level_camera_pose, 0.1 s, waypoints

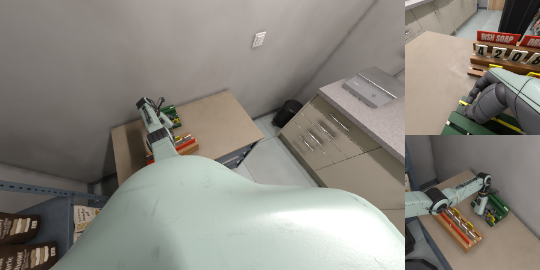R -205 822 572, 27 79 55, 47 39 -79, 0, tips 25 35 149, 27 55 144, 7 43 87, -12 40 81. Camera 889, 0 87 49, 100 0 0
R449706393527579555547539421000t500500500i500500500m500500500r500500500

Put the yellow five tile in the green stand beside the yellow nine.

R449706393527579555547540421003t502493500i500502502
